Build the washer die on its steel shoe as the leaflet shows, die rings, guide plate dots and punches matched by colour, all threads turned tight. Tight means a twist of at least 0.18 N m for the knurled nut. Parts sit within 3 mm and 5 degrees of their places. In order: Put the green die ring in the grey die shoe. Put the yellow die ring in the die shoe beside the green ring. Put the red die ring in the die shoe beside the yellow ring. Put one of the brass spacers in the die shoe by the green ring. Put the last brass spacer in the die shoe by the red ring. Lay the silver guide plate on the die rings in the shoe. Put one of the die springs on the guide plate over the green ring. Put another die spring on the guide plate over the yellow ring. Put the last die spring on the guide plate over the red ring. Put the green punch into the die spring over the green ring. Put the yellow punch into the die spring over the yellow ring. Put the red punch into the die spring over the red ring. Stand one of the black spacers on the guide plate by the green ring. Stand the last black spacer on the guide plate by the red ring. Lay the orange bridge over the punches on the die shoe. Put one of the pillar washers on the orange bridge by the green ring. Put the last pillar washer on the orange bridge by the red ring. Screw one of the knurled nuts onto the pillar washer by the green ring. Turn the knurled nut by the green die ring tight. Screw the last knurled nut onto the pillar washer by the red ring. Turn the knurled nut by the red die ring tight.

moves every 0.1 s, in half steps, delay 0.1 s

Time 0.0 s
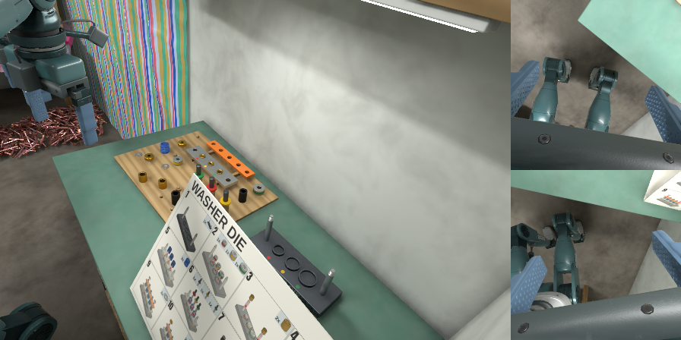C538 R428580362500600500588500453110e421545290 L368603433499600500588501453110e293560437

hold
B499499502
B498496506
B496491512
B495487519
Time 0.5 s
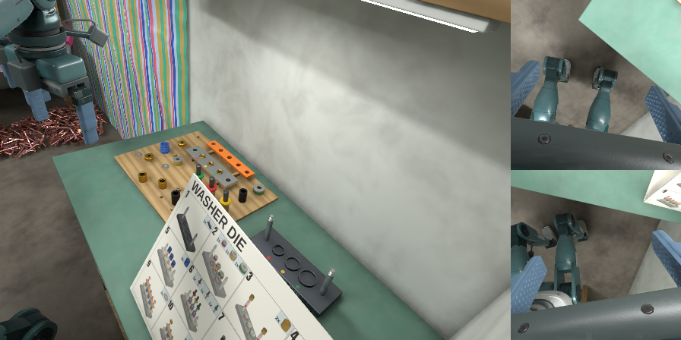C538 R428580363500600500589500454110e422545291 L367603433499600500589501454110e293560436

B493483525
B491479531
B489475536
B488472541
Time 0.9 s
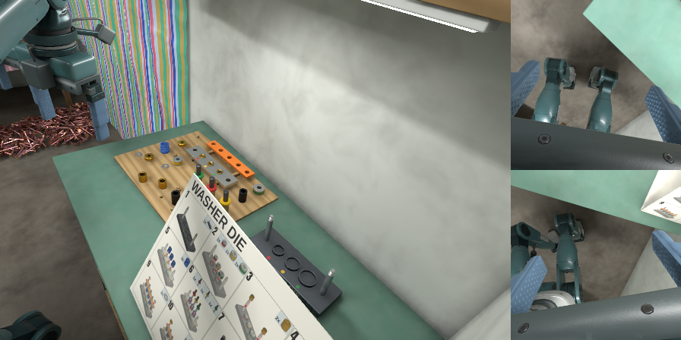C538 R431580366500600499592500462110e429545293 L364603430499600500592501462110e291560428

B488469545
B487467548
B486465551
B485463554
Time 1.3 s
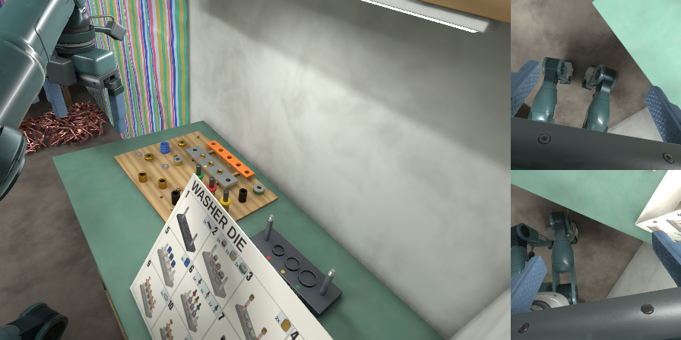C538 R436580371500600499597500475110e443545298 L361603426499600500597501475110e288560414

B485462555
B485462556
B485461556
B485462556
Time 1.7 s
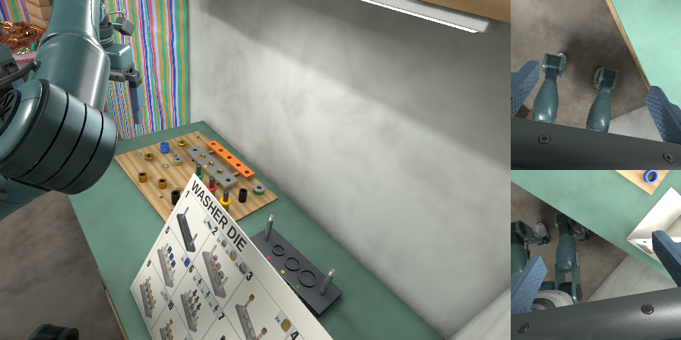C538 R440580378500600499600500492110e459545308 L357603419499600500600501492110e287560396

B485463554
B486464552
B487466549
B487468546
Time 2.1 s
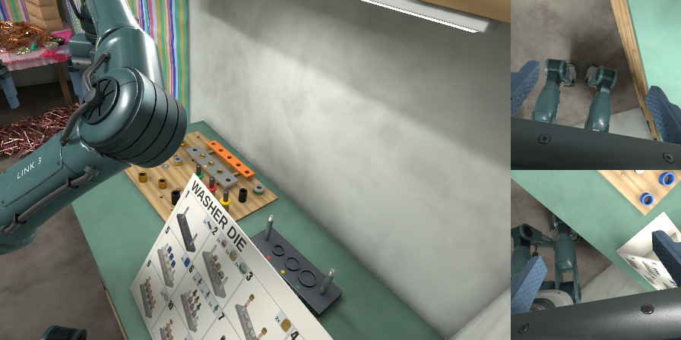C538 R443580386500600499600500508110e474545320 L354602413500600500600501508110e289560378

B488471542
B489474538
B491478533
B492482527
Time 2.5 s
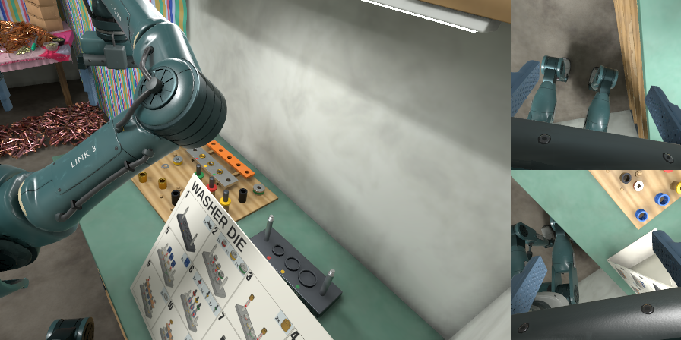C538 R444580392500600499598500521110e484545331 L353603408499600500598501520110e293560365

B494486521
B496490515
B498494509
hold
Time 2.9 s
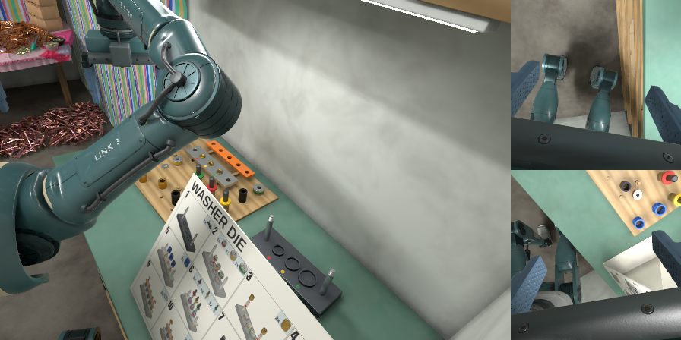C538 R444580395500600499596500526110e488545337 L352603405499600500597501526110e295560358

hold
hold
R500496500 L500496500
R500488500e500488500 L500488500e500488500
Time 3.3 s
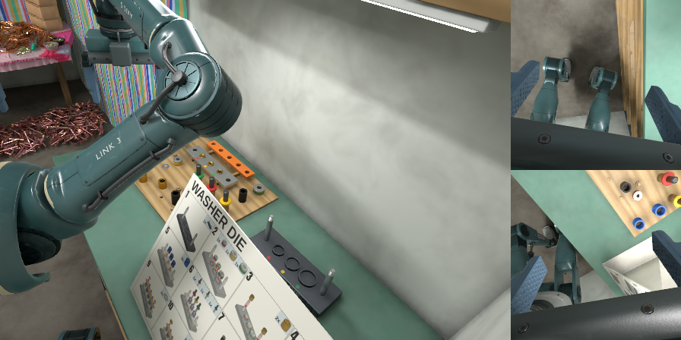C538 R444580395500600499596500526110e488545338 L352603405499600500596501526110e295560357

R500476500e500474500 L500476500e500474500
R500466500e500464500 L500466500e500464500
R500456500e500460500 L500456500e500460500
R500448500e497454499 L500448500e502456499
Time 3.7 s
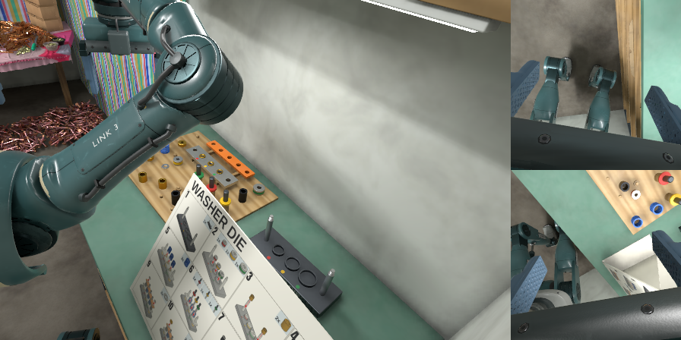C538 R444574395500600499596500526110e488540338 L352596405499600500596501526110e296555357

R500450500e497454499 L500450500e502454499
R500456500e500458500 L500456500e500456500
R500460500e500458500 L500460500e500458500
R500460500e500458500 L500460500e500460500
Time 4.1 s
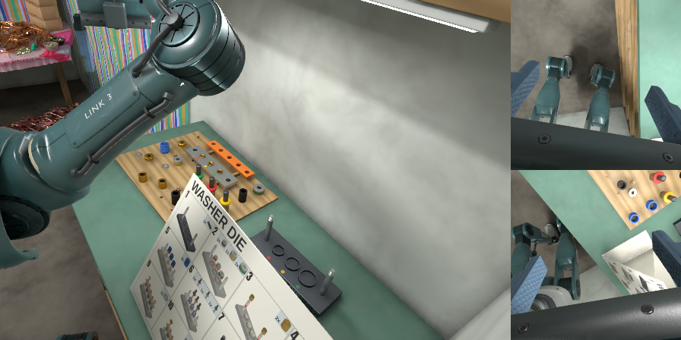C538 R444563395500600500596500526110e488530338 L352586405499600500596501526110e296545357

R499458498e500458500 L500458500e500458500
R500458500e500458500 L500456500e500458500
R500462500e500460500 L500460500e500460500
R500460500e500460500 L500462500e500460500
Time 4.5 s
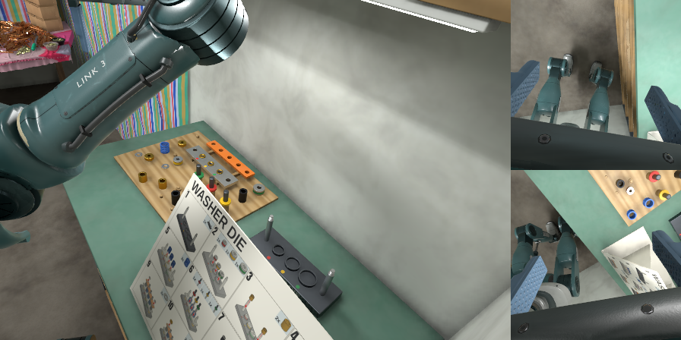C538 R444554395500600500596500526110e488521338 L352576405499600500596501526110e296536357

R500458500e500460500 L500460500e500460500
R500462500e501460502 L500462500e500460500
R500462500e500460500 L500462500e500460500
R500462500e500460500 L500462500e500460500
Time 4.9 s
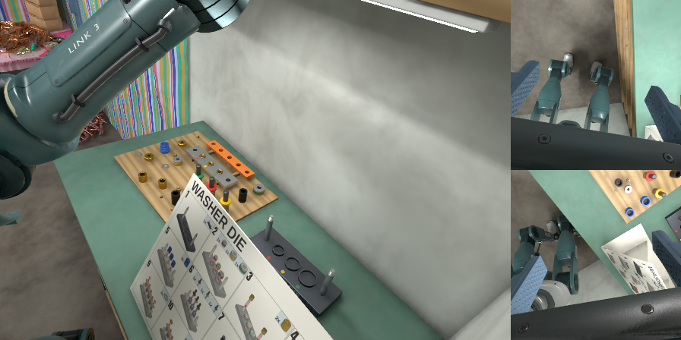C538 R444545395500600499596500526110e488512338 L352568405499600500596501526110e296527357

R500460500e500460500 L500458500e500460500
R500460500e500460500 L500460500e500460500
R500460500e500460500 L500462500e500460500
R500466500e503462501 L500466500e498462501
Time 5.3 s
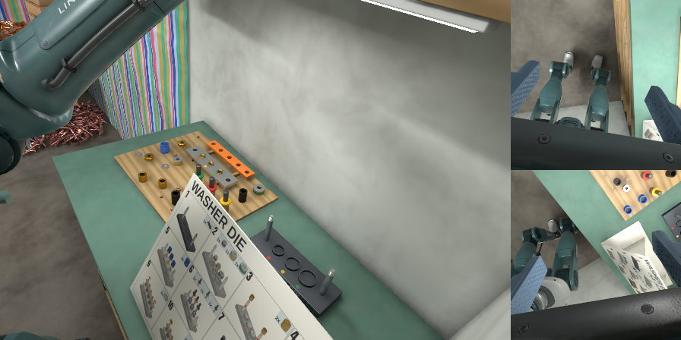C538 R444537395500600499596500526110e488503338 L352560405499600500596501526110e296518357

R500476500e505468502 L500474500e496468502
R500488500e504482500 L500486500e498482501
hold
hold
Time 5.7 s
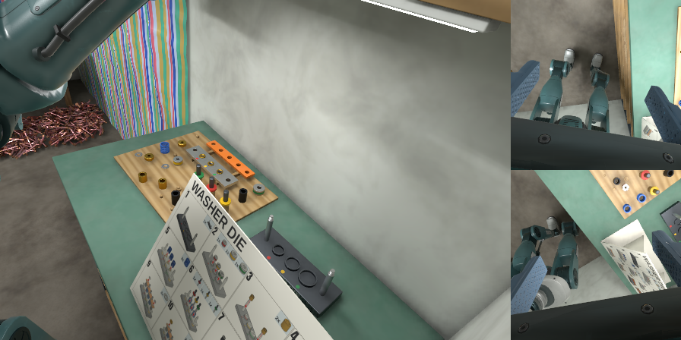C538 R444532395500600499596500526110e488497338 L352554405500600500596501526110e295512357

hold
hold
R500498500
R503514501500506500460
R508544503500516500460
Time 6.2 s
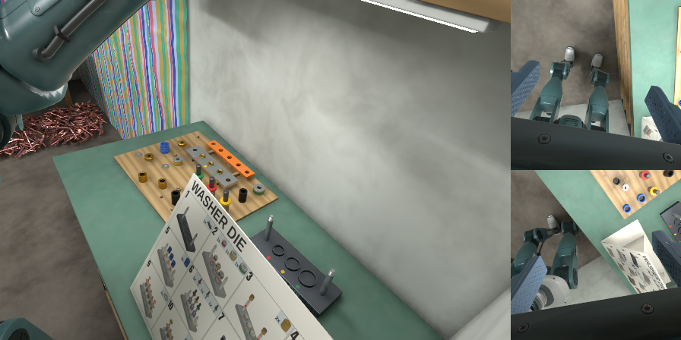C538 R444532395500600500597500526110e488497338 L352554405500600500596501526110e295512357

R512574508502526499460
R515590509502532499460
R516596506500536500462
R516598506500536500500e520534502
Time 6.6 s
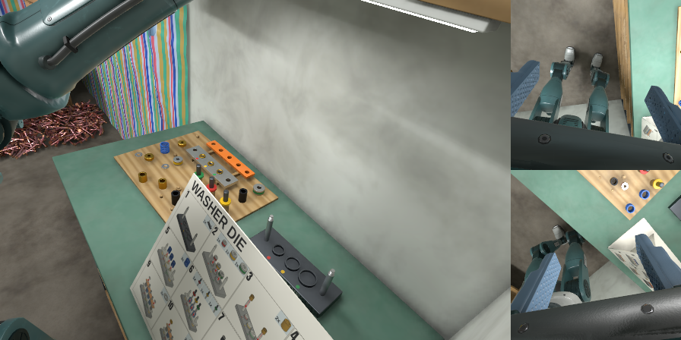C538 R447549396501600500600499506074e493502338 L352554405500600500596501526110e295512357

R515598509500536500500e517528504
R515598509501536502500e516530506 L500500500
R516598508501536502500
R516598506500534500500
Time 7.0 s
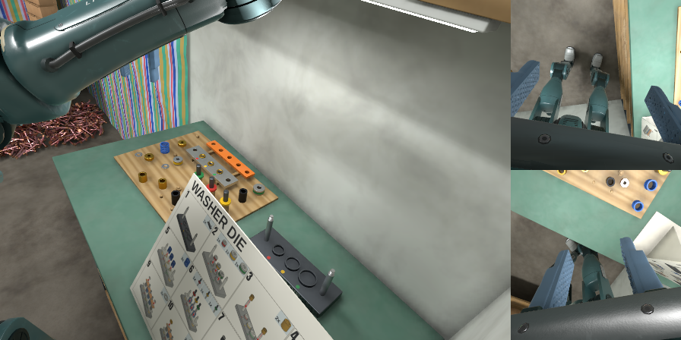C538 R450568398500600500598500482049e497510339 L352554405500600500596501526110e295512357

R514590507500532500500
R511578506500528500500
R508552503502520499500
R503522501
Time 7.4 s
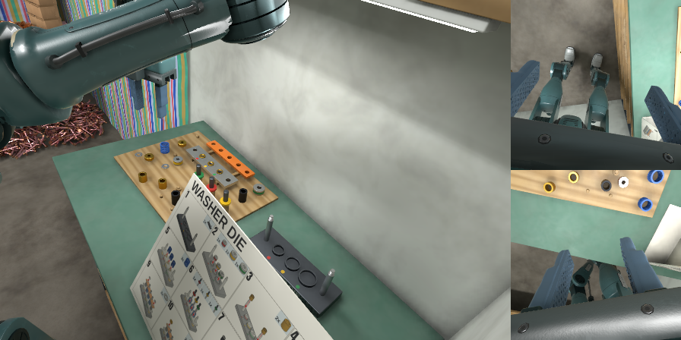C538 R453589399500600499590500457049e499516342 L352555405499600500596501526110e295512357

hold
R500498500
hold
hold
R505500502500502500500
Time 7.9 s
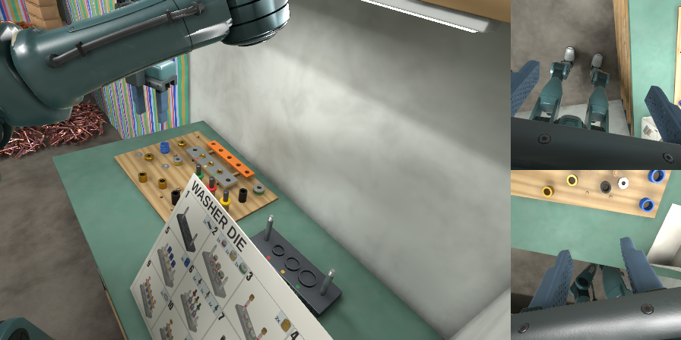C538 R453591399500600500589500455049e499516343 L352555405499600500596501526110e295512357

R511500506500506500500
R518502508503508501500
R527504508503512501500e505506487
R534506510503516501500e509514485
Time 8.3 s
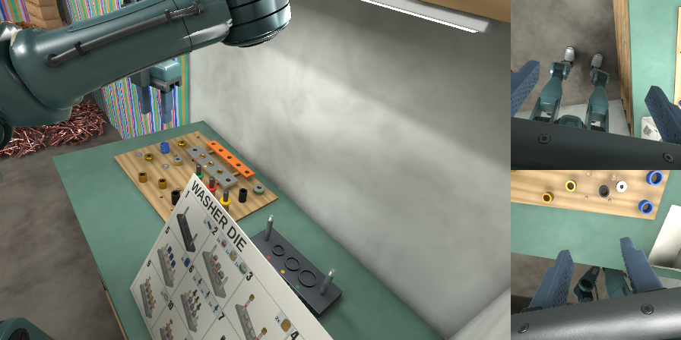C538 R455591400500600501588501452049e499516342 L352555405500600500596501526110e295512357

R541508511503518501500e512518482
R547512513503520501500e512520482
R550516511503524503500e513524479
R552520511503524503500e513528479
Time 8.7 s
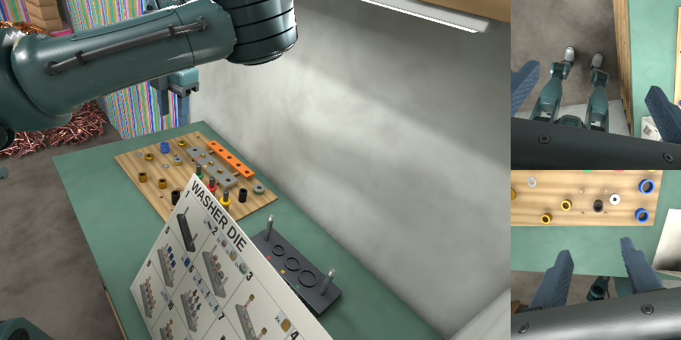C538 R465593403499600503579503439049e502520338 L352555405500600500596501526110e295512357

R554522510502524504500e512530482
R553528508502526504500e512532482
R552532506501526502500e512536486
R549536503499524503500e510538492
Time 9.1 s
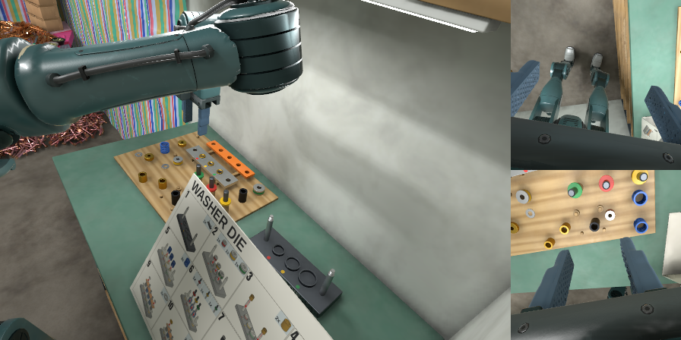C538 R476598405496600505567506426049e504526334 L352554405500600500596501526110e295512357

R545540503498522501500e508538494
R541542505498520501500e506538500
R536542504498518501500e504532500
R533542501498518501500e503532503
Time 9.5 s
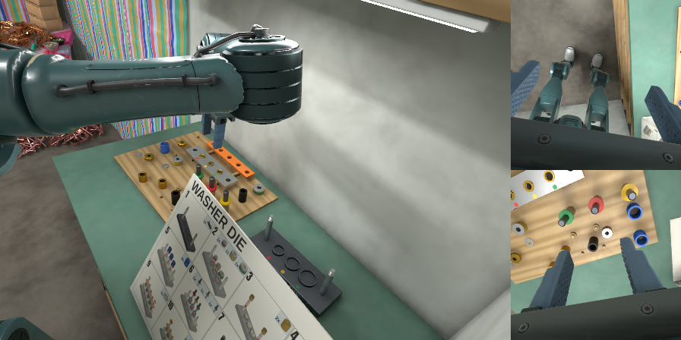C538 R486606406496600505554506416049e506535332 L352554405500600500596501526110e295512357

R531540502497516499500e502530506
R526538504497512497500e502526506
R523536503495510498500e501526513
R520530502497510497500e500518511
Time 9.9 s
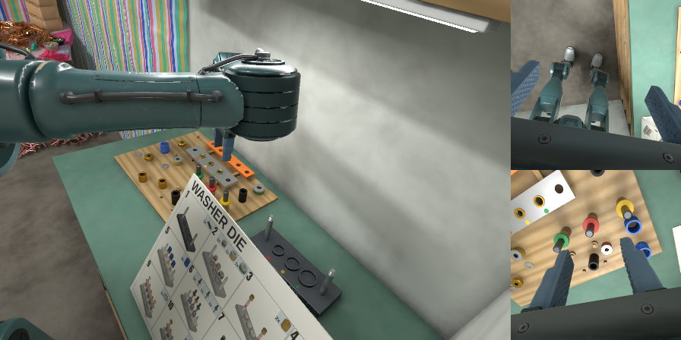C538 R493616407497600503543504410049e507541333 L352554405500600500596501526110e295512357

R517526504497508497500e501512508
R514520503497506497500e501512508
R512516504499506498500e500510506
R510512502499504498500e500506504
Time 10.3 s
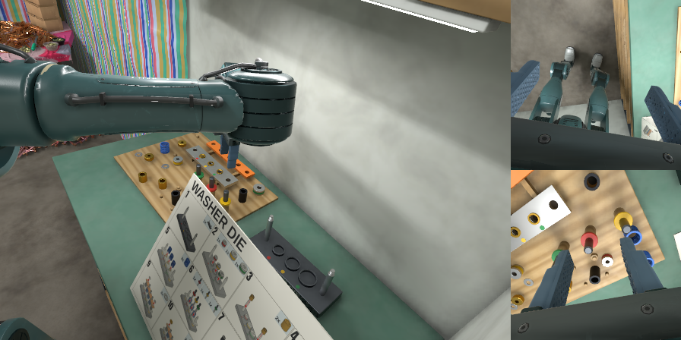C538 R496621407499600500538501407049e506545336 L352555405499600500596501526110e295512357

R507508501499502498500e500504504
R503504501e502502504
Re501500502
hold
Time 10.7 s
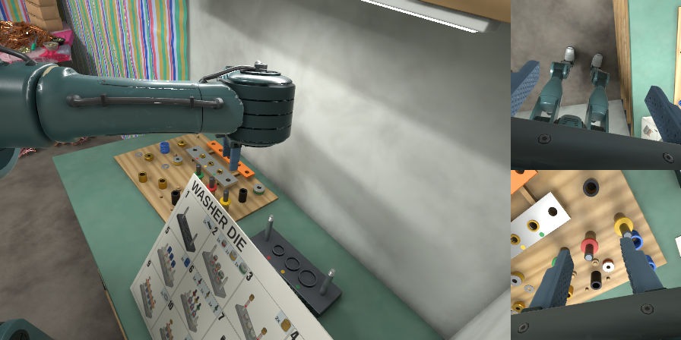C538 R498623408500600500536500407049e506546336 L352554405499600500596501526110e296512357

hold
R517520510
R540540522
R558552534
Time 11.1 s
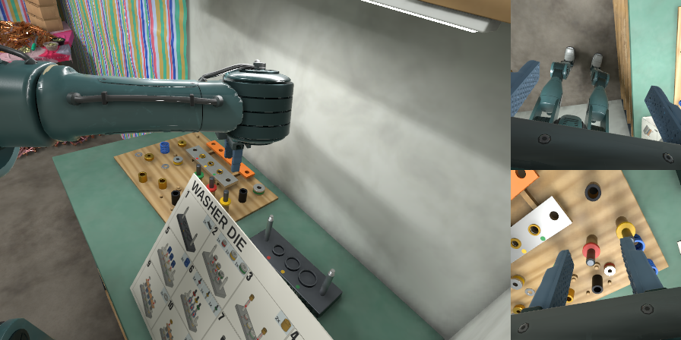C538 R500626409500600500536500407049e506546338 L352554405500600500596501526110e296512357

R569554541
R573554545
R572554542e471520575
R552554532
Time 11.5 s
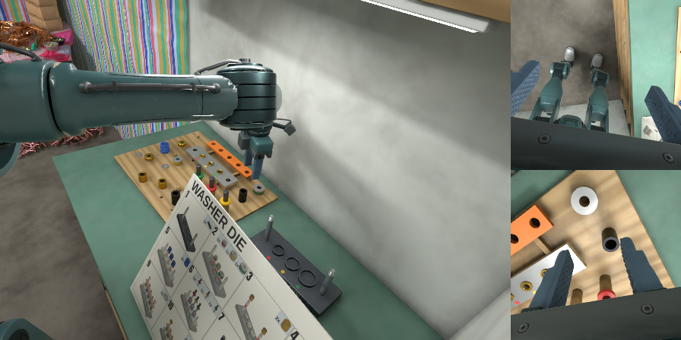C538 R515638418499600500536500407049e502549350 L352554405499600500596501526110e295512357

R533548521
R514532507
R505512502
hold
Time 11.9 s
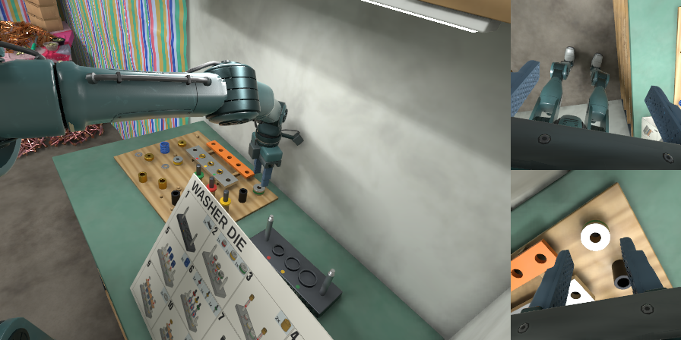C538 R521646422500600500536500407049e497554361 L352555405499600500596501526110e295512357

hold
hold
hold
R500526500
R501550502
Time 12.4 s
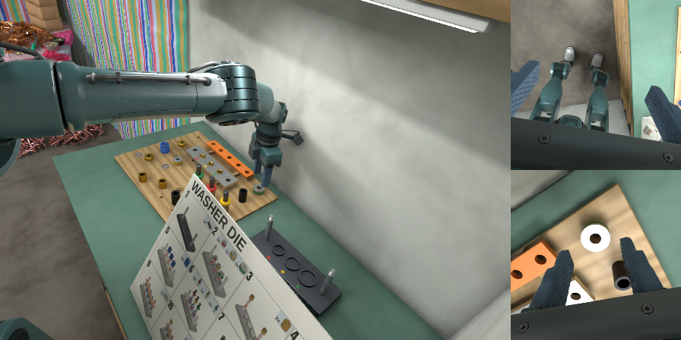C538 R521646422500600500536500407049e497554361 L352554405499600500596501526110e295512357

R501554502
R500542500
R500524500
hold
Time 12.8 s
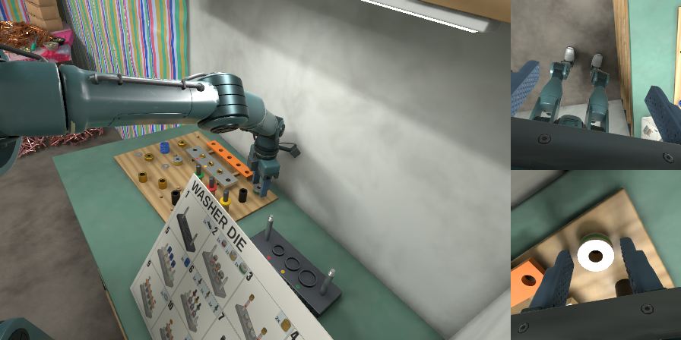C538 R521657422500600500536500407049e492560366 L352554405499600500596501526110e295512357

hold
R500500500499502498476
hold
R500500500500500500500
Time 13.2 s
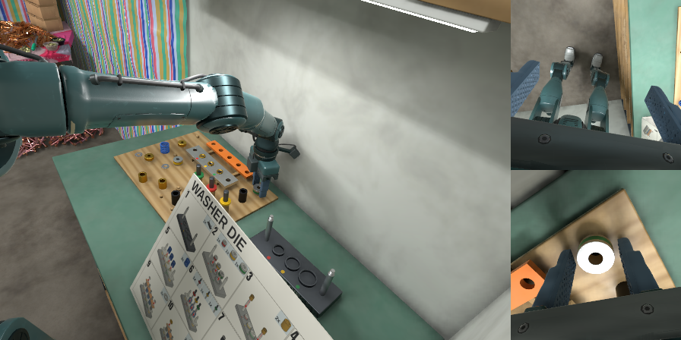C538 R521657422500600500536500407045e492561366 L352554405499600500596501526110e295512357

hold
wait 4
R499500503
hold
hold
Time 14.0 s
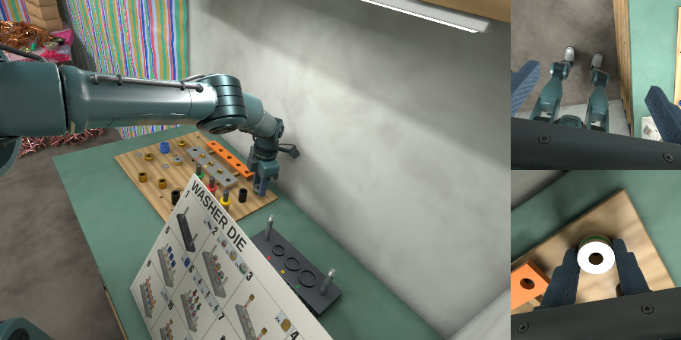C538 R521657422500600500536500407035e492561366 L352554405499600500596501526110e295512357

hold
R504476490500502500500
R509456475500508500500
R518456454501520502500
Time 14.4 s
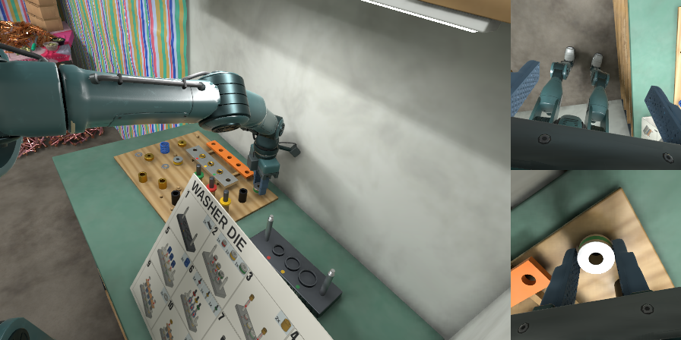C538 R522654421501600500535500406035e493560365 L352555406499600499596501526110e295512357

R521468437501530502500
R526478428500536500500
R526484426498538501500
R527488426498538501500
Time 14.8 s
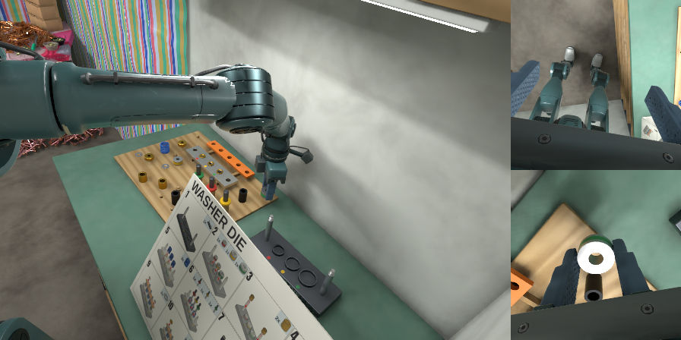C538 R527648407500600500512500401035e502551352 L352554405499600499596501526110e295512357

R527490426500536500500
R527494426500536500500
R527496424500538500500
R527498424500538500500e511484448
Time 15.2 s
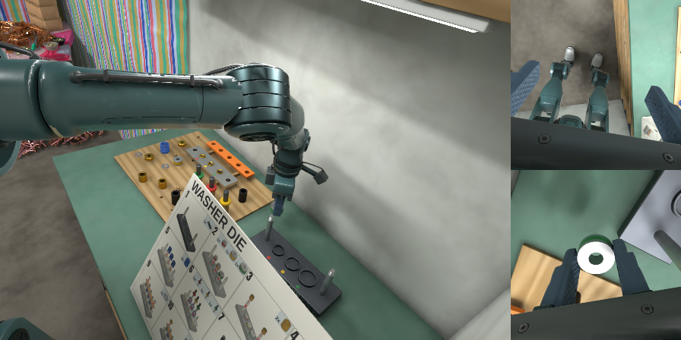C538 R533646391500600500484500401035e506546339 L352554405499600500596501526110e295512357

R527500426498536501500e508490451
R526500428501536502500e505486459
R526500426500536500500e503482460
R527500424500536500500
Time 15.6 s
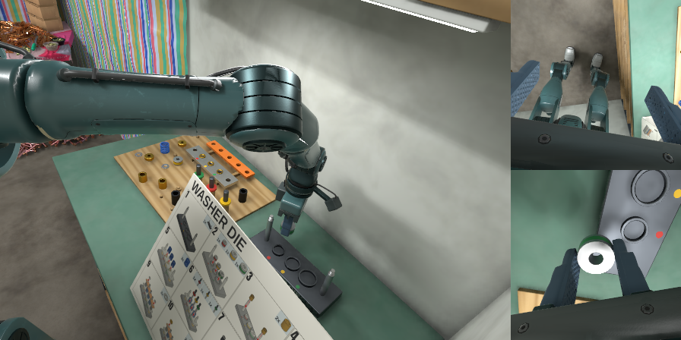C538 R539646375500600500457500410035e507542329 L352554405499600500596501526110e295512357

R527498426500536500500
R529498423500538500500
R526500426500536500500
R524500434500528500500
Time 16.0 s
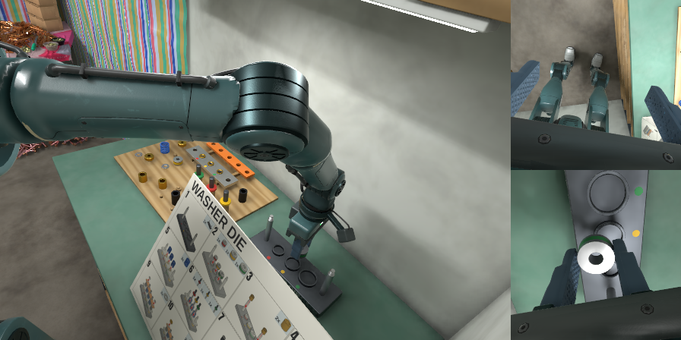C538 R544646358500600500433500425035e507539320 L352555405499600500596501526110e295512357

R522500443498518501500
R511500465498510501500
hold
R502498499
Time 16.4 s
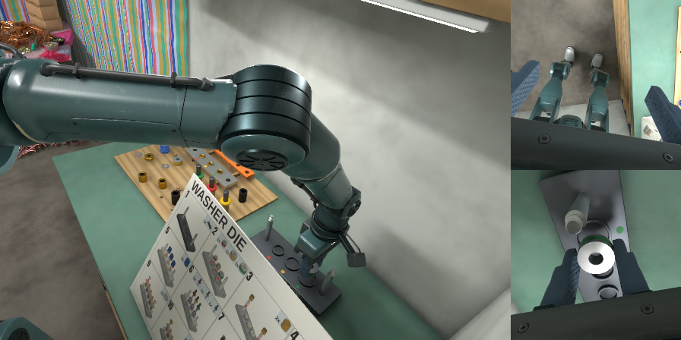C538 R548646348500600500425499434035e507538315 L352554405499600500596501526110e295512357

hold
R500502500
R503516501
R504528500
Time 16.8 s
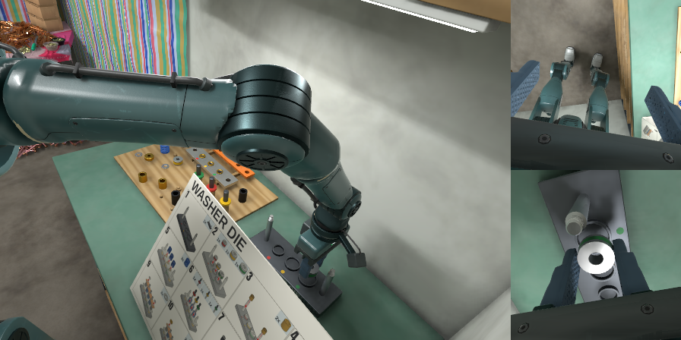C538 R548647348500600499425499434035e507538315 L352554405499600500596501526110e295512357

R503530501
R503524501
R501520502
R500516500
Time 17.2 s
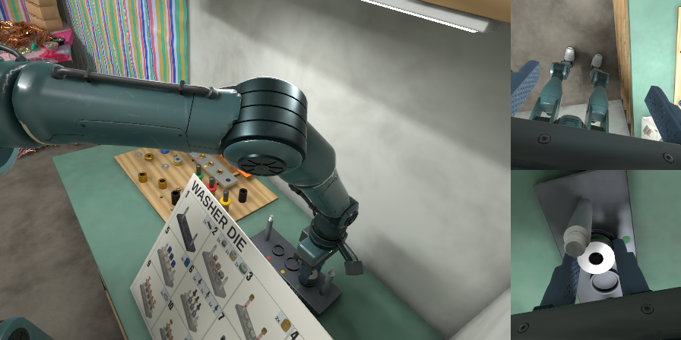C538 R549653348500600499425499434035e508542319 L352554405499600500596501526110e295512357

R500508500
hold
R500502500
hold
R500504500500500500511
hold
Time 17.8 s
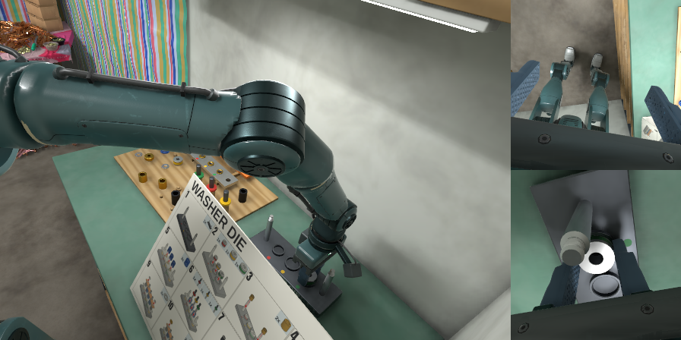C538 R549654348500600500425500434035e508544320 L352554405500600500596501526110e295512357

hold
hold
R495498498
R489474505e499482481
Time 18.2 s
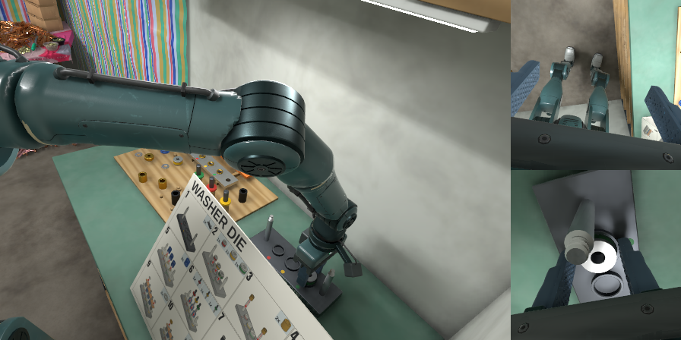C538 R549654349500600500425500434045e508544320 L352555405500600500596501526110e295512357

R483444516500498500500
R465430536500494500500
R448434557500492500500
R435448573500492500500
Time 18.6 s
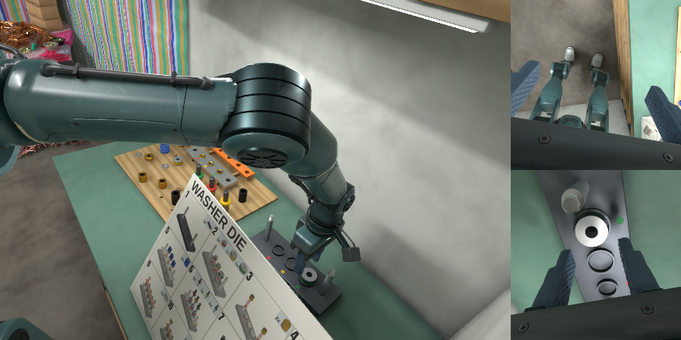C538 R545644352500600500426500432046e507536316 L352554405499600500596501526110e295512357

R429462579500492500497
R427476578501492502500e500492520
R425488579501492502500e502506525
R424494582500492500500e503512533
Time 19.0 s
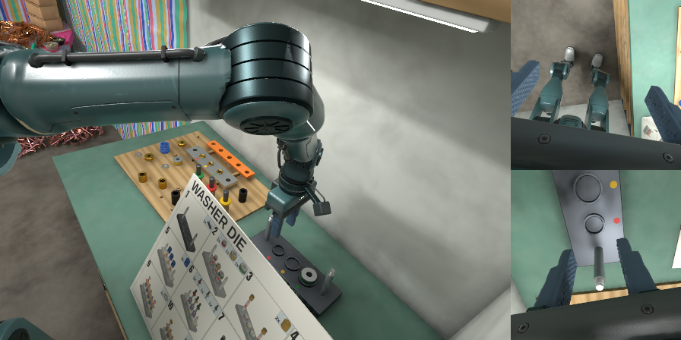C538 R530636369500600500431500428043e506530319 L352555405499600500596501526110e295512357

R424498582500492500500
R424500582500492500500
R424502582500494500500
R424500582501494502500
